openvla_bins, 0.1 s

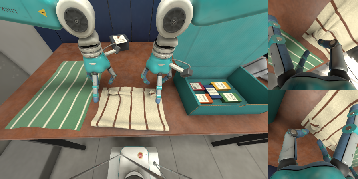R 82 -30 364, 0 61 79, -100 -3 2, 35, tips 0 -24 123, 97 0 108, 0 24 123, -96 0 109. L -125 -32 368, 0 62 78, 100 3 -1, 36, tips 0 25 123, 96 0 109, 0 -24 123, -96 0 109. Base. Head 0 52. Camera 352, 0 -61 -79

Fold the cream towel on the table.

128 125 123 128 128 128 73 128 128 128 128 128 128 128 128 128 128 128 128 128 124 122 128 128 128 73 128 128 128 128 128 128 128 128 128 128 128 128 128 128 128 128 128
